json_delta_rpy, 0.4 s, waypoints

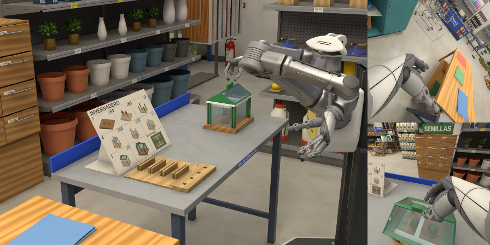R 458 -508 258, 28 48 -83, 90 -44 4, 25, tips 15 30 134, 26 72 136, 7 71 135, -11 43 71. L 282 544 309, 93 3 -36, 19 -88 43, 104, tips 9 10 133, 25 -112 135, 6 -113 135, -11 -113 131. Base. Camera 545 2024 865, 6 -94 -32, -100 -7 -1

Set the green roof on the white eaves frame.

{"right": {"position": {"x": -17.1, "y": -30.7, "z": 68.3}, "rotation": {"roll": 0.4, "pitch": 0.2, "yaw": 0.1}, "grip": 0.48, "thumb": {"thumb_x": -2.3, "thumb_y": -12.1, "thumb_z": 0.0}, "index": {"index_x": 0.0, "index_y": 12.3, "index_z": 0.0}, "middle": {"middle_x": 0.0, "middle_y": 12.4, "middle_z": 0.3}, "ring": {"ring_x": 0.0, "ring_y": -0.1, "ring_z": -0.5}}, "left": {"position": {"x": -0.3, "y": -0.1, "z": 0.1}, "rotation": {"roll": -0.1, "pitch": 0.0, "yaw": 0.0}}, "base": {"forward": 0.5, "left": 0.0, "turn_left": 0.0}}
